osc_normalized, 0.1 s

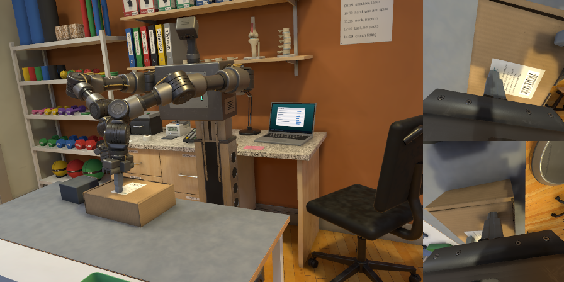R 547 -101 97, 18 27 -95, -98 7 -17, 0. L 652 -11 98, 6 -11 -99, -99 7 -7, 0. Base. Camera 1538 859 546, -86 -46 -24, -45 89 -7

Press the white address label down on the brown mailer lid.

[0.000, 0.000, 0.000, 0.000, 0.000, 0.000, 0.99, -0.065, 0.002, 0.000, -0.005, 0.024, 0.002, 1.00, 0.000, 0.000, 0.000]
